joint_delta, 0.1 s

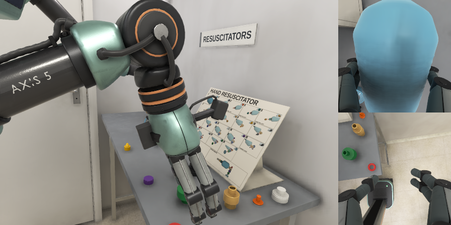R joints -10 11 124 10 -95 96, 419 -267 196, 31 1 -95, 1 -100 -1, 67, tips 0 -42 146, 12 41 146, -12 41 146. L joints 36 18 39 15 -77 -8, 561 423 68, -1 0 -100, -99 -11 1, 117, tips 0 66 147, 12 -68 147, -12 -68 147. Torso joints 937. Base. Camera 293 -524 396, 30 92 -25, 95 -30 4

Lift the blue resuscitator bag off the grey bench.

R581470367478479406501t500499500i500500500m500500500 L475513598511428517485t500452500i500544502m500544502 B500500500
